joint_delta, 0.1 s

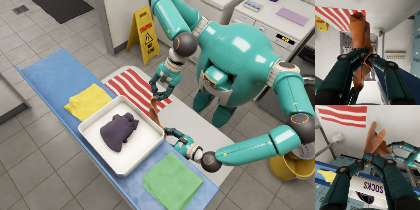R joints 143 44 -97 82 111 -91 -40, 516 -65 1201, 31 -17 -94, -17 96 -23, 0, tips 0 -5 145, 12 -1 144, -12 5 148. L joints 116 56 -119 83 25 45 -23, 561 18 1043, 4 -93 -38, 100 3 3, 0, tips 0 4 145, 12 -5 147, -12 -1 147. Torso joints 460. Base. Camera 846 239 1809, -41 -37 -83, -70 72 2

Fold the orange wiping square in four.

R489515512524498499443501t500530479i500482489m500472483 L537516470527473489524500t500470478i500527484m500525484 B500500500
